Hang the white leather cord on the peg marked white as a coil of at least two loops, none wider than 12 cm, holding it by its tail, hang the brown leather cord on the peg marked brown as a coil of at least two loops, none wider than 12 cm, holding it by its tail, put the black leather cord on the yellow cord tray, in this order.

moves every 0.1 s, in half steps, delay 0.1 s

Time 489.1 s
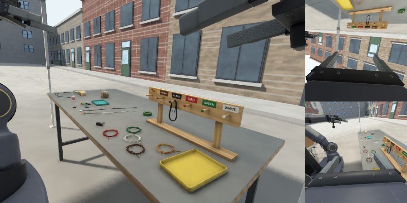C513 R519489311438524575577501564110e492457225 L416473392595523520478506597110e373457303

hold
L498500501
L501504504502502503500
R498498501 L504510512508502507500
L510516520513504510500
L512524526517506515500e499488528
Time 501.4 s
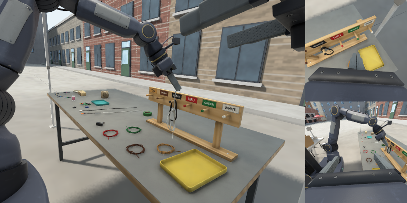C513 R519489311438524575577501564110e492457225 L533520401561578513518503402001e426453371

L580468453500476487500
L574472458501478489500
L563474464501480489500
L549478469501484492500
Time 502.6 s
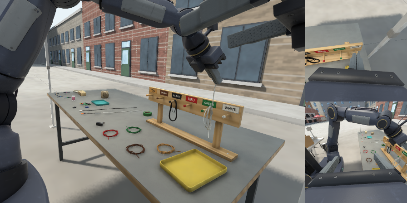C513 R519489311438524575577501564110e492457225 L559511387565570531543500410000e444456354

hold
hold
hold
hold
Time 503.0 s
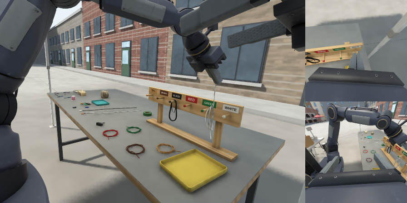C513 R520489311438524575577501564110e492457225 L559511387565570531543500410000e444456354

hold
hold
hold
hold
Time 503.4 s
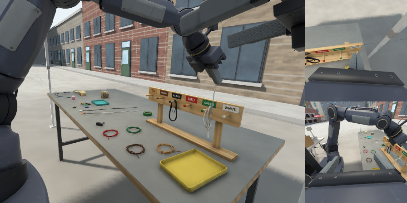C513 R520489311438524575577501564110e492457225 L559511387565570531543500410000e444456354

hold
hold
hold
hold
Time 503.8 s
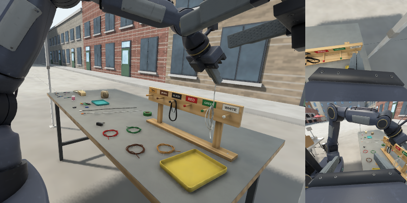C513 R520489311438524575577501564110e492457225 L559511387565570531543500410000e444456354

hold
hold
hold
hold
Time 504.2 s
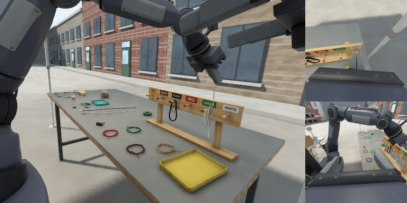C513 R520489311438524575577501564110e492457225 L559511387565570531543500410000e444456354

hold
hold
hold
hold
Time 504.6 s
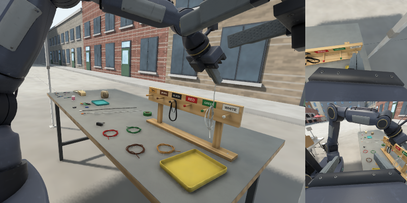C513 R519489311438524575577501564110e492457225 L559511387565570531543500410000e444456354

hold
hold
hold
hold
